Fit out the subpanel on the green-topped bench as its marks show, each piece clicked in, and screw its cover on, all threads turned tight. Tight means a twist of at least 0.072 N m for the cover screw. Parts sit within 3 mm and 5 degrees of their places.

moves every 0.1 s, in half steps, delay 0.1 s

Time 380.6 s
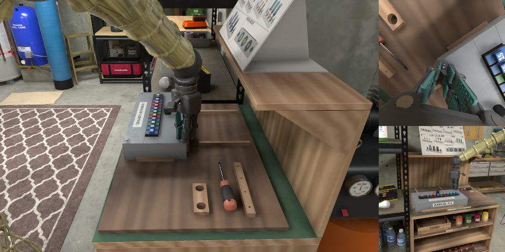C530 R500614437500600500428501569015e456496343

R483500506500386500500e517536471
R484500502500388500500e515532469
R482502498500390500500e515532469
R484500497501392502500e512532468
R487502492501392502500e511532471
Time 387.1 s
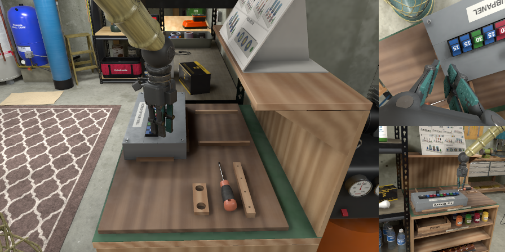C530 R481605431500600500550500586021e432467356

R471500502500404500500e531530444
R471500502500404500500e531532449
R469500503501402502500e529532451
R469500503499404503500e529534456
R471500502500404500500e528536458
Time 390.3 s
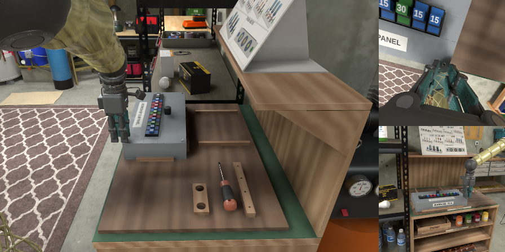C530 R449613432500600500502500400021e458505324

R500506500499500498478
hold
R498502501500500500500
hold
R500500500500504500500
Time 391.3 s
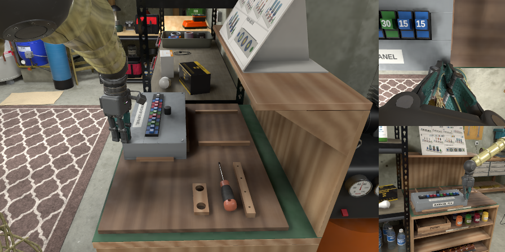C530 R450615434500600500466500406007e458502327

R512500511499610498500e484464531
R513500508499612498500e481462530
R515500505499612498500e479460531
R517500500497614499500e477458530
R516500497497616499500e473456531
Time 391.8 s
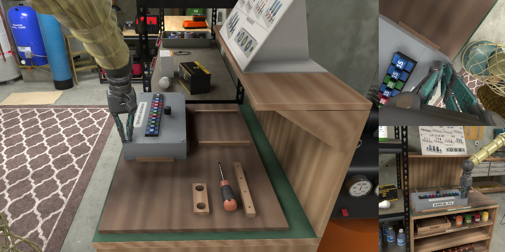C530 R453615436500600501402500480007e454493335

R515500495497616499500e469452532
R514500491497616499500e466450535
R512500487497618499500e462448537
R509500484497620499500e457444541
R507500483497620499500e451442547
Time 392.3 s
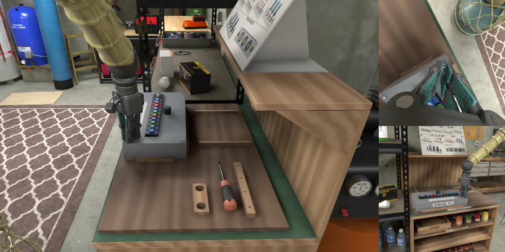C530 R457615435499600501437499578007e446481342

R502500482496618499500e447444555
R498500482496620499500e443444561
R495500480496620499500e438446564
R492500484498618501500e436450570
R488500485498620501500e433454575
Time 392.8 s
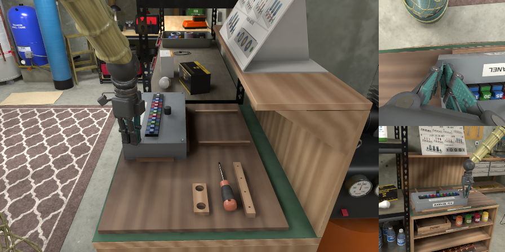C530 R457615431500600501542499591007e432466356

R485500488496620501500e433460579
R484500491496620501500e433468579
R483500495498618501500e434474578
R483500500498618501500e435480580
R485500501496610501500e433486585
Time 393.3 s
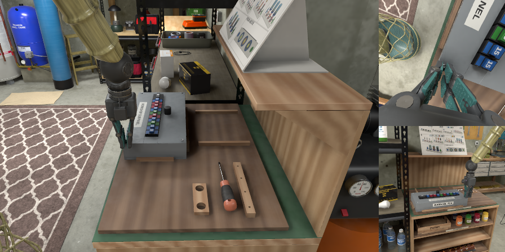C530 R453615428500600501600500501007e414456376

R489500504498588501500e430492589
R494500502498560501500e439498575
R498500501497528499500
hold
R501500497500500500500
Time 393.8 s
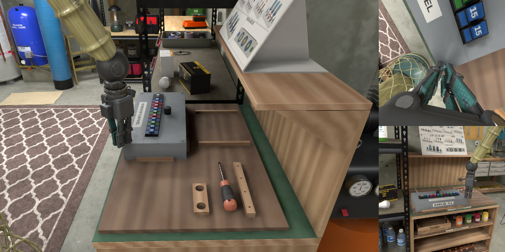C530 R451615429500600501578501438007e399455394

R501500497500500500500
R501500497500500500510
R501500497500500500508
hold
hold
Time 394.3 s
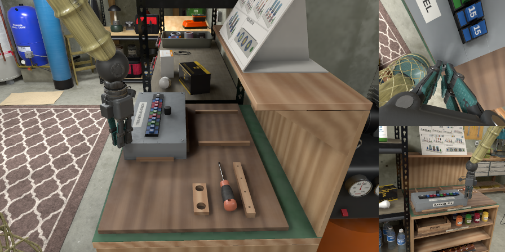C530 R451615429500600501577501437017e399455393

R500500500498486501500e498500507
R504498499498460501500e502500499
R508498497500432500500
R512498498500404500500
R516500497500386500500e560506430
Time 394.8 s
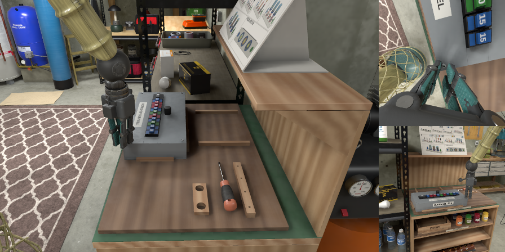C530 R452614428500600500592500460016e401455392

R515502501500380500500e570512422
R517500507501382502500e568518423
R516498509501382502500e566522428
R510500511501382502500e564528429
R507500514502382499500e564534429
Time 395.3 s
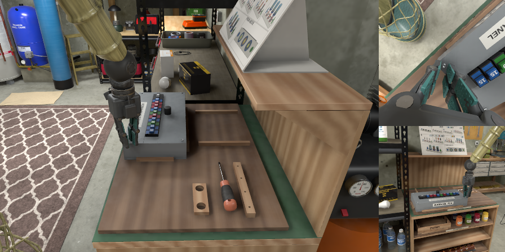C530 R456614429500600499577501564016e418458372

R506502517502382499500
R504500518500380500500
R498500518501382502500e561548438
R493500517501382502500e561554438
R493500515502382499500e555554445
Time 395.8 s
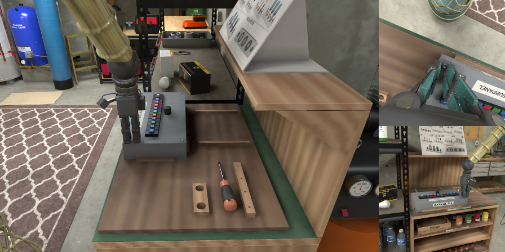C530 R457614433500600500477500597016e434469355

R488500513502380499500e548552451
R485500512500380500500e544552457
R482500509500380500500e539552461
R482500504501382502500e535548462
R482500498501384502500e532546463
